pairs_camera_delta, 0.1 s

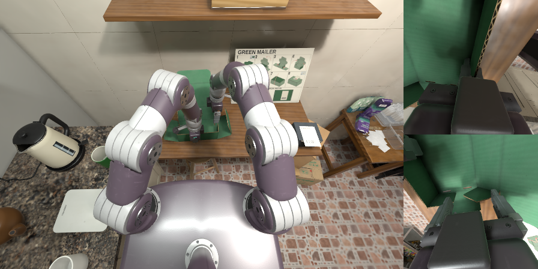R 69 -113 881, 0 48 88, -10 -87 48, 91. L -36 26 882, 0 50 87, 10 86 -50, 8. Base. Head 0 60. Camera 792, 0 -50 -87

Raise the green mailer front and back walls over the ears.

R: position x=+4 y=+23 z=-12 rotation rx=-1.6 ry=+0.2 rz=-0.2 grip=-3 | L: position x=+0 y=+3 z=+6 rotation rx=-0.3 ry=-0.3 rz=-0.4 grip=+1 | base forward=+0 left=+0 turn_left=+0.0
